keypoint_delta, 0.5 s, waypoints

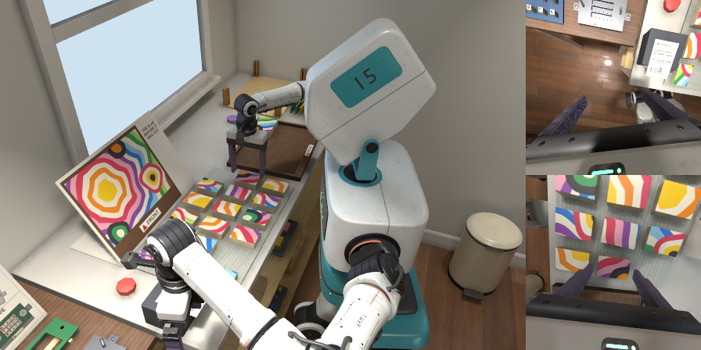R -46 882 1172, 1 100 1, -94 0 35, 94. L -142 752 467, 0 100 0, 7 0 100, 128. Base. Camera 1805, 0 61 79, 100 -1 0

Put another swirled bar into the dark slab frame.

R501526501498500498497499498 L500500500 B500500500
